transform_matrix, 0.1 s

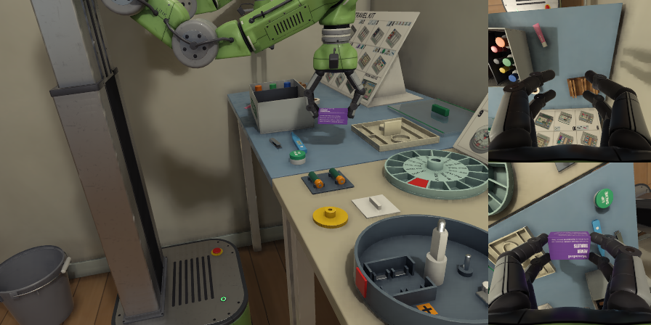R 468 -277 899, -4 0 -100, -92 39 4, 61, tips 18 -39 146, 18 38 146, -18 38 146, -18 -39 147. L 440 290 995, 0 0 -100, 8 100 0, 45, tips 19 30 147, 18 -30 146, -18 -31 146, -18 31 147. Base. Camera 167 -1030 1147, 10 91 -41, 98 -16 -11
right matrix: -0.385 -0.922 -0.043 0.468 -0.923 0.385 0.004 -0.277 0.013 0.041 -0.999 0.899; gripper: 0.061; thumb: 0.018 -0.039 0.146; index: 0.018 0.038 0.146; middle: -0.018 0.038 0.146; ring: -0.018 -0.039 0.147
left matrix: -0.997 0.083 -0.003 0.440 0.083 0.997 -0.005 0.290 0.002 -0.005 -1.000 0.995; gripper: 0.045; thumb: 0.019 0.030 0.147; index: 0.018 -0.030 0.146; middle: -0.018 -0.031 0.146; ring: -0.018 0.031 0.147
base: 0.000 0.000 0.000

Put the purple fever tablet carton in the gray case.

right matrix: -0.344 -0.933 -0.106 0.464 -0.939 0.343 0.026 -0.254 0.012 0.109 -0.994 0.939; gripper: 0.046; thumb: 0.018 -0.032 0.146; index: 0.018 0.028 0.145; middle: -0.018 0.028 0.145; ring: -0.018 -0.029 0.146
left matrix: -0.997 0.083 -0.002 0.440 0.083 0.997 -0.005 0.290 0.002 -0.005 -1.000 0.995; thumb: 0.019 0.031 0.147
